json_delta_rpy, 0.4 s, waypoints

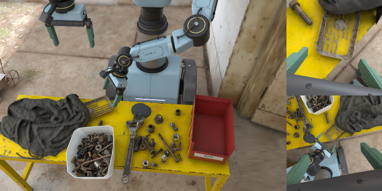R 470 -229 403, 0 0 -100, 0 -100 0, 110. L 393 -166 63, 23 -37 -90, -85 -53 0, 110. Camera 1082 63 853, -66 -7 -75, -9 100 -2

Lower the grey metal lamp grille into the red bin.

{"right": {"position": {"x": 0.1, "y": -0.4, "z": -0.3}}, "left": {"position": {"x": 20.2, "y": -37.4, "z": -44.0}, "rotation": {"roll": 0.0, "pitch": 0.0, "yaw": -0.2}}}
